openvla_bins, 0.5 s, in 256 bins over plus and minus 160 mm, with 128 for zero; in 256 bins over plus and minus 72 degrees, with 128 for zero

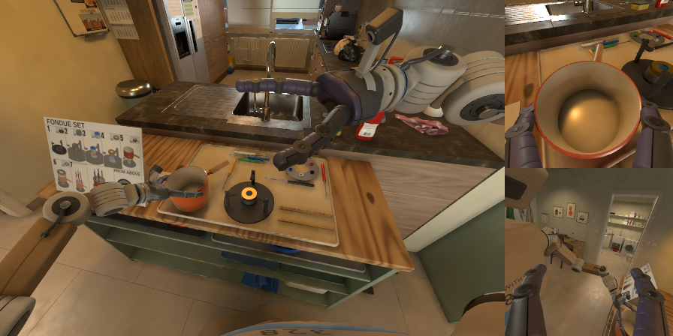R 12 -65 213, -95 25 -16, -30 -75 59, 126, tips 0 -74 146, 0 74 147. L -250 63 649, 45 -6 89, 84 36 -40, 126, tips 0 78 144, 0 -80 143. Base. Head -13 44. Camera 588, 0 -72 -69

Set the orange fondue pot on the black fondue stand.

128 128 128 128 128 128 255 128 128 128 128 128 128 126 127 130 128 148 147 255 128 127 128 128 129 128 128 128 128 128 128
